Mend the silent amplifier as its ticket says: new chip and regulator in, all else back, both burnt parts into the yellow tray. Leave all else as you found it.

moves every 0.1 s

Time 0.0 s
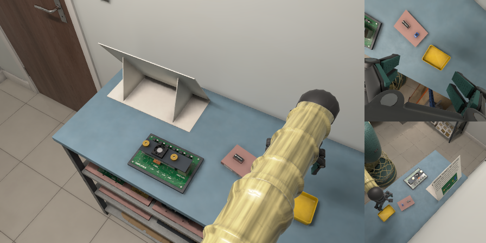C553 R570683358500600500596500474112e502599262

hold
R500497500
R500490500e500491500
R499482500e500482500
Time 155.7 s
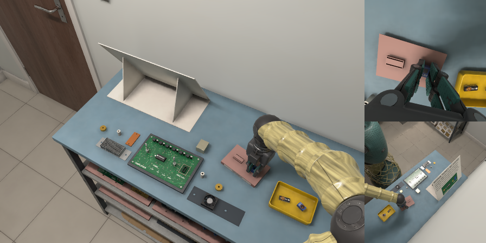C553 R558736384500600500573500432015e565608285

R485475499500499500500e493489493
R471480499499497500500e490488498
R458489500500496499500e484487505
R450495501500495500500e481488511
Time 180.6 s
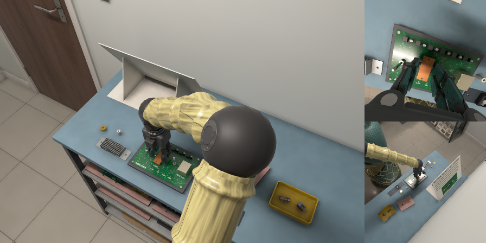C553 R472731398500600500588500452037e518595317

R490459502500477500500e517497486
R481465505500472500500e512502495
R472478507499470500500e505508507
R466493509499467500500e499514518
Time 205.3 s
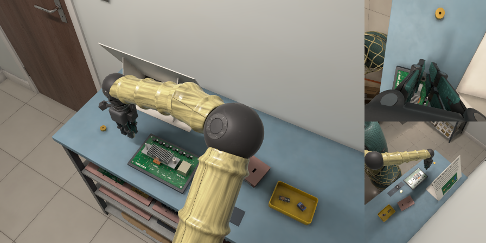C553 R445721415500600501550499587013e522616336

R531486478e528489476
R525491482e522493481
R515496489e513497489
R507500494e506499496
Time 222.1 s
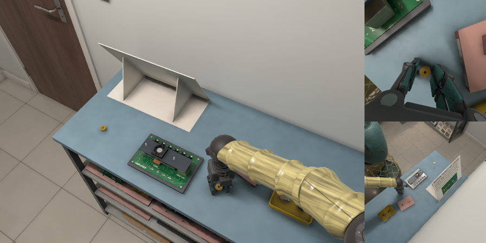C553 R524740368500600500598500518036e570613281

R500500499500500500480
hold
hold
hold
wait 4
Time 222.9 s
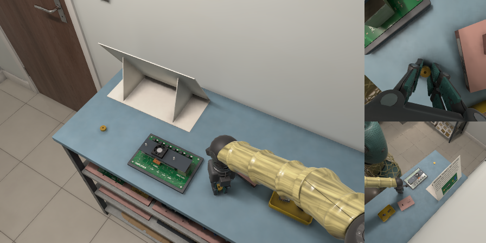C553 R525740368500600500598500518021e571613281

R498490501
R495479502
R486470507e492489497
R475468512e486487506
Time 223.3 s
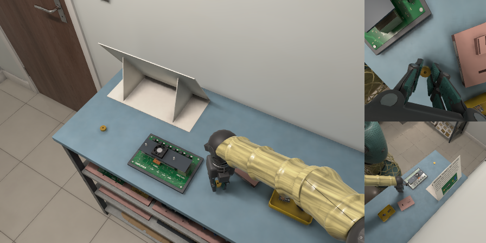C553 R522732369500600500598500518021e569610279

R467474518e479486516
R462481521e475487523
R459486521500500500500e474489527
R458487521e473491528
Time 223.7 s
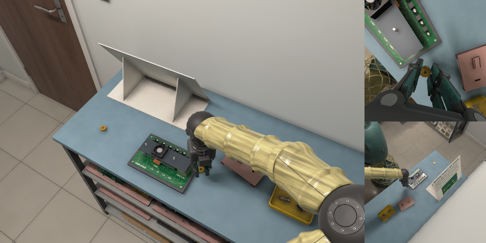C553 R506723378501600500598499518021e558604289

R458489521e473493527
R460491521e474494526
R466494518e477496522
R474497513e483498517
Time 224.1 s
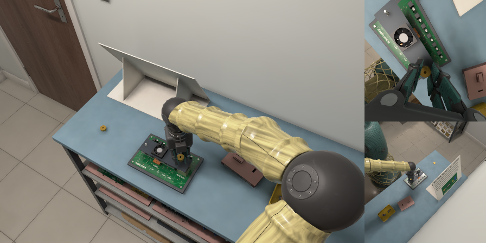C553 R490719387501600499598500517021e546601300

R484500508e490500511
R493502504
R497503501
R499501500
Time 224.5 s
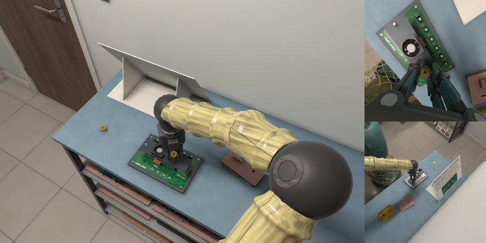C553 R485719390500600500598500518021e543601304

hold
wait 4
R500500500
R500502500
R500504500500502500500
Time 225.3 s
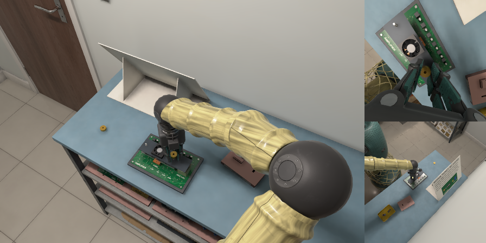C553 R485720390500600500598500518021e543601304

R500505500500505500500
R500504500500509500500
R500504500500514500500
R500504500500517500500e489494501
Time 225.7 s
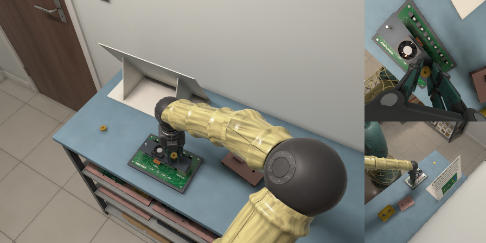C553 R485722390500600500600500504021e541599305

R500504500500518499500e489493501
R500503500500519499500e488493501
R500503500500519500500
R500500500500499500500
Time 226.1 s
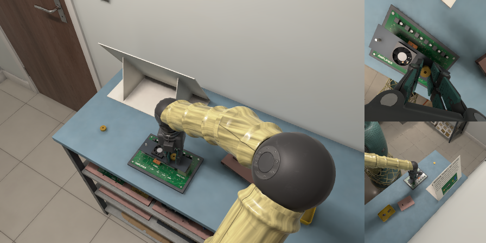C553 R485723390500600500597500476021e536597305

hold
hold
hold
hold
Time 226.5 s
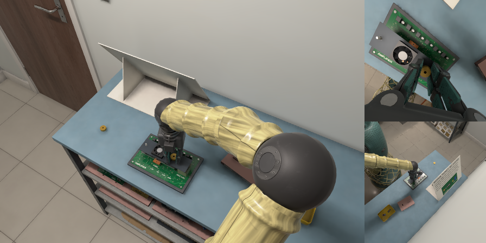C553 R485723390500600500599500483021e537597305

hold
R500500500500524500500e484489499
R499501500500548499500e465478498
R499501500500557499500
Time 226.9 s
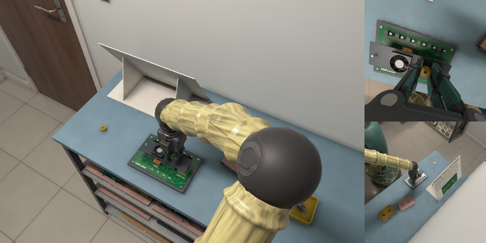C553 R485723390499600500581500442021e530593305

R499501499500558499500e452476498
R500501499500558499500
R500501499500558498500e447481499
R500501499499558498500
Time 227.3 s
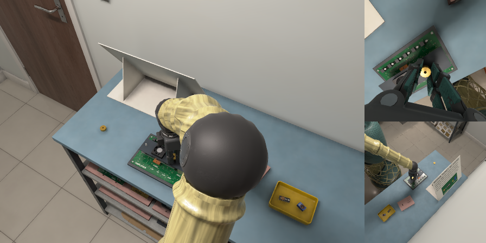C553 R485723390500600500507500400021e510584304

R500501500499558499500
R500501499500558499500e444490501
R499501499500557498500
R500501499499558498500e443497503
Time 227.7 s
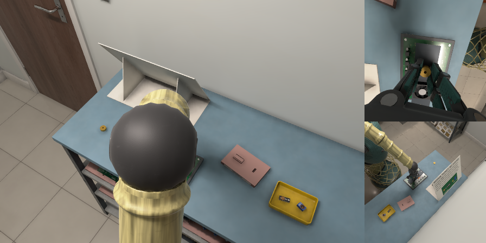C553 R485723390499600500428500430021e487579305

R500501500499554498500
R500501500500534499500
hold
hold
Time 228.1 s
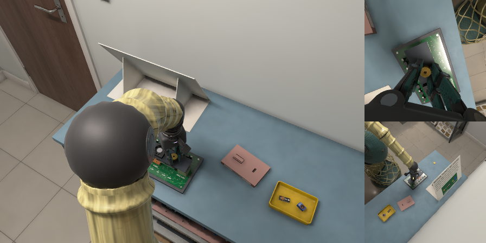C553 R485723390500600500406500465021e473579306

hold
R500500500500500500500
hold
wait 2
R500500500500491500510
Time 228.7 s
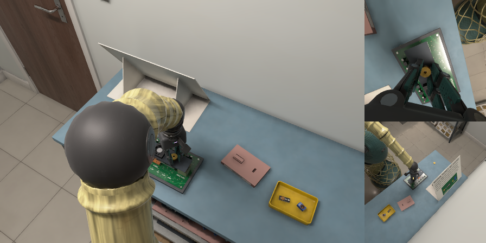C553 R485723390500600500406500465021e473579306

R499501500500480500508
R499501500500465500500
R500500499500452500500e544501498
R500499500500446500500
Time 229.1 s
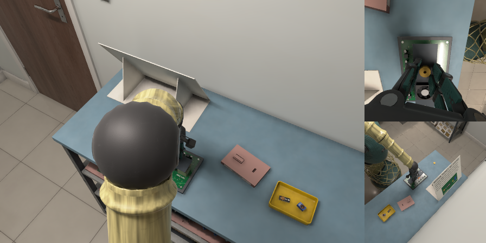C553 R485724390500600500435500424029e485579305

R501499500500445501500e552506499
R499500500499444501500e554510500
R499500500500444500500
R500500500500444500500e550515500
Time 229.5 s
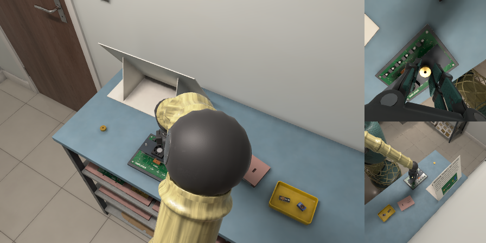C553 R485723390500600500514500401029e507583305

R500499500500445501500
R500500500499445501500e549521503
R500500500499445500500
R499500500500445500500e543524503
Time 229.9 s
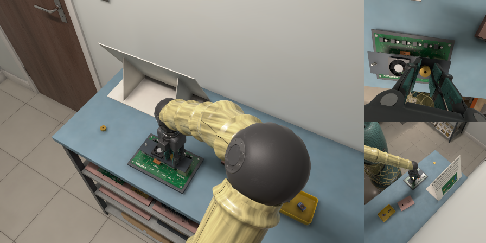C553 R485723390500600500583499445029e528592305

R499500500500445501500
R500500500500444501500e539528503
R500500500499444500500
R499500500499445500500e532527504
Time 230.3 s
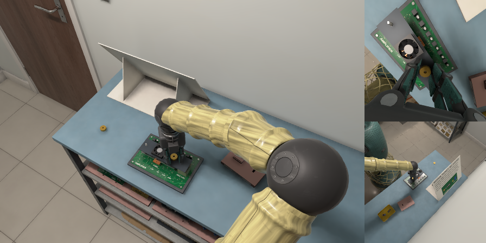C553 R485723390500600500597500525029e544603306

R499499500500445501500
R500500500500444501500e527527504
R500500500500444500500
R499500500500446500500e520525504
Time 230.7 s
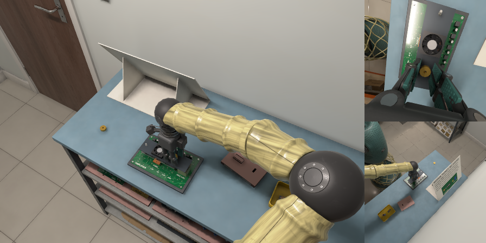C553 R485723390500600500546500589029e556614307

R499500500499447500500
R500500500499447501500e517523504
R500500500499447501500
R500500500500447500500e514521503
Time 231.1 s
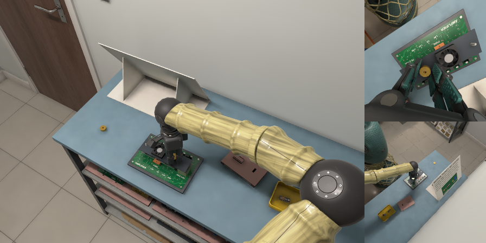C553 R485723390500600499467501595029e563624309

R499500500500447500500
R500501500500447500500e511519503
R499500500500447501500
R499499500499447501500e510518502
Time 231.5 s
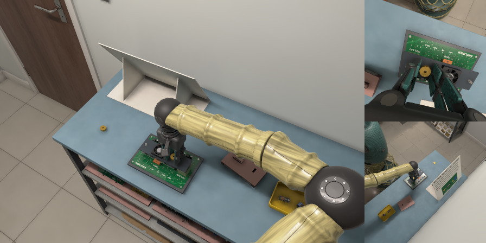C553 R485723390500600500409500542029e568632310

R500500499499447500500
R500501500500459500500
R499500500500481500500
R499499500500495500500
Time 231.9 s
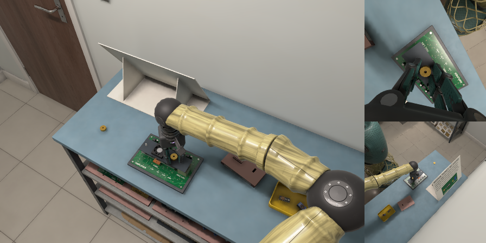C553 R485723390500600500401500486029e570637310

hold
hold
R500500499500503500490e502503500
R500500499500508500500
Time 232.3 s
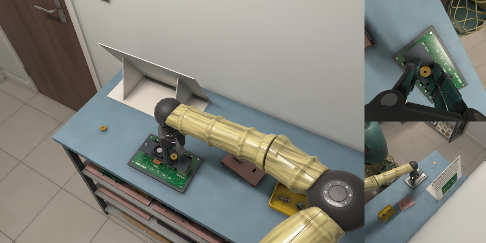C553 R485723390500600500401500487024e571637310

R500500500500524500500
R499500500500542500500e494487498
R499500500500550499500
R499500500500551499500e491484498
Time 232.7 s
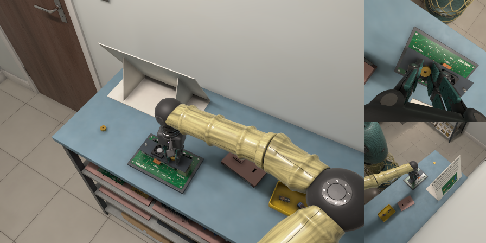C553 R485723390500600500408500540021e568632310

R499500500500552499500
R500500500501553500500e490483497
R500500500501554499500
R499500500500555499500e486480498
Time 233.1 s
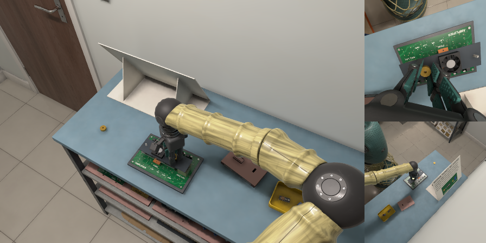C553 R485723390500600500464500593021e564624308

R499500500500555499500
R499500500500554499500e484479497
R499501500500554500500
R499501500500554500500e480476497
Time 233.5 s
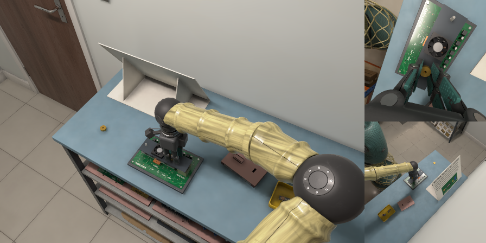C553 R485723390499600500545501589021e557615307

R499501500500554499500e477475497
R499501500500555499500
R499501500500556499500e471473497
R499501500500557499500e469474498
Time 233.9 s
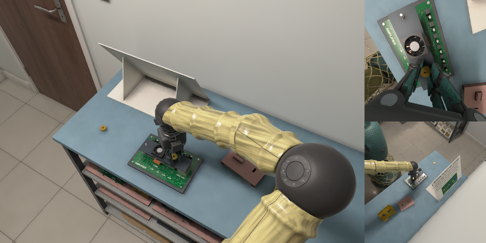C553 R485723390499600500596501527021e546604306

R499501500500557499500
R499501500500556499500e461473497
R499501500500557499500
R499501500500557499500e456476498
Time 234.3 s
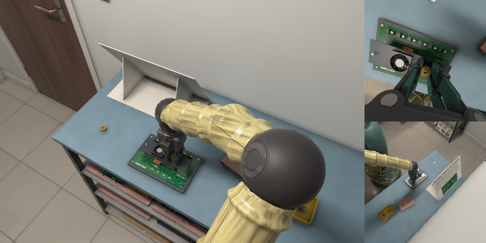C553 R485723390499600500583500445021e529592305

R499501500500557499500
R499501500500557499500e451479499
R499501500500557499500
R499501500500557499500e447485500
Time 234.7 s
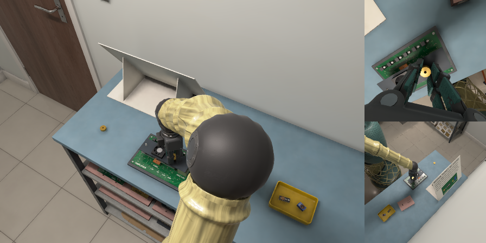C553 R485723390499600500512500401021e509584305

R499501500500557499500
R499500500500557499500e447491501
R499501500500556498500
R500501499499556499500e446497502
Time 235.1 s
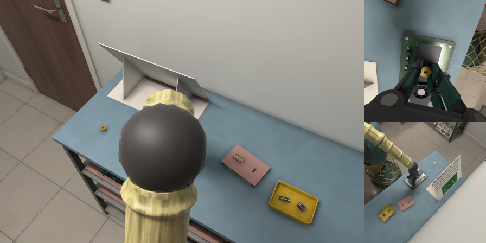C553 R485723390499600500432500427021e487579305

R499500500500550499500e454500502
R500500500500528499500
R500500500500508499500
hold
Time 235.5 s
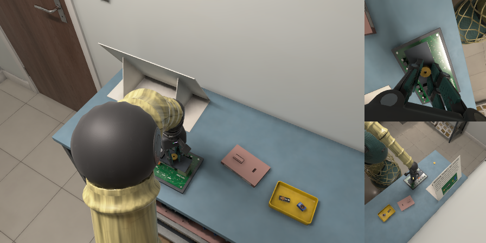C553 R485723390500600500406500465021e475579306

hold
R499500500500491500508
R499500500500480500500
R500500499500464500500e532500499
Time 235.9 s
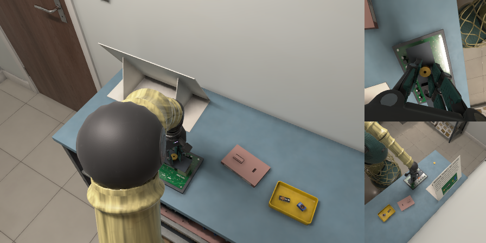C553 R485723390500600500412500452030e478579306

R500500499500450500500
R500500500500444500500e552505499
R500500500499442501500
R500500500499443501500
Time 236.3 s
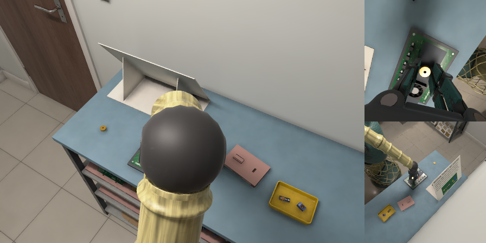C553 R485723390500600499475500403029e499581305

R500500501500443501500e551514500
R499499500500443500500e552517501
R500500500500443500500
R500500500500443501500
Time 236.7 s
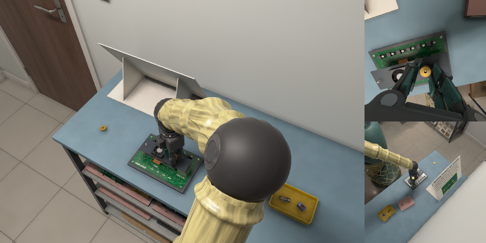C553 R485723390501600500557500418029e521588305

R499500500499443501500e547525503
R500500500499443500500
R500501500500443501500e540528504
R499500500500443501500e539529503
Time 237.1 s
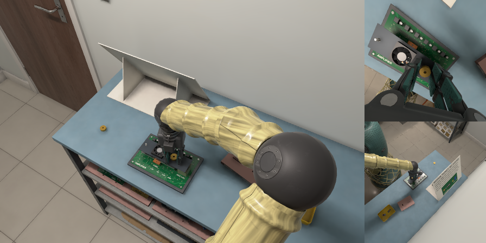C553 R485723390500600500600500491029e540599306

R500500500500443500500
R500500500500443500500e530528504
R498500500499443501500
R499500500499444501500e525527504
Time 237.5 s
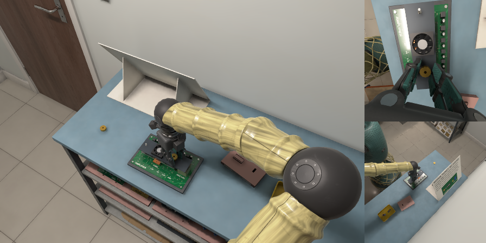C553 R485723390500600500572500570029e553611307

R500500500500445500500
R500500499500446500500e519524503
R499500499500446500500
R500500500499447501500e515522504
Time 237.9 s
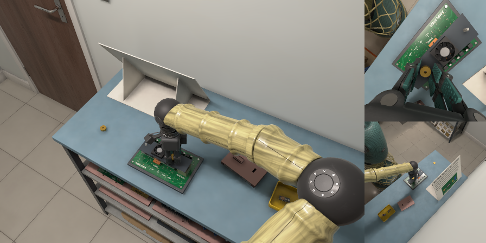C553 R485723390500600500497500600029e562621308

R500500501499447501500
R499500500500447500500e513520503
R499500500500448500500
R499500500500449500500e510518503
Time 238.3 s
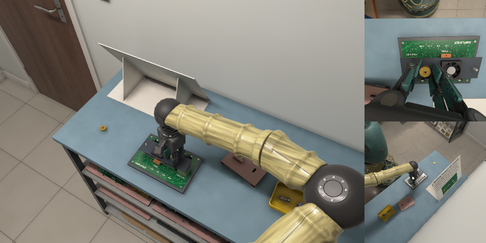C553 R485723390500600500426500567029e567630310

R500500500500448500500
R500500499499448501500e509517502
R500499500499448501500
R499500500500451500500e507515503
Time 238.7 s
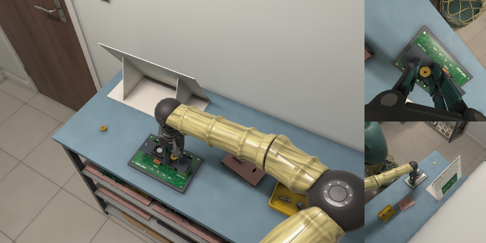C553 R485723390500600499400500495029e571637310

R499500500500470500500
R500501500500490500500
hold
R499500500500500500500
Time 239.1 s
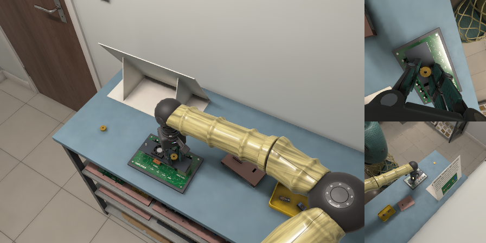C553 R485723390500600500405500469029e572640311

hold
R500499500500501500490
R500499500500502500500
R499500500500507500500
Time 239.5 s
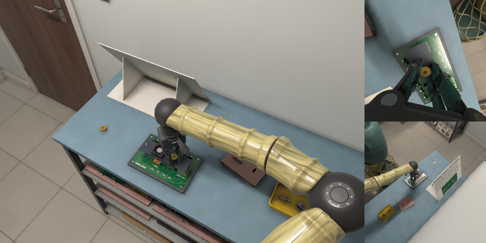C553 R485723390500600500404500471021e572639311

R499500500500524500500
R499500500500542500500e494488498
R500500500500550499500
R499500500500552499500e493486498
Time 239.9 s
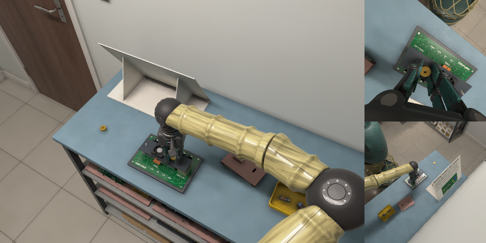C553 R485723390500600499405500532021e569634310

R499500500501552499500
R499500500501552500500
R499500500500552500500e490483497
R499500500500553500500
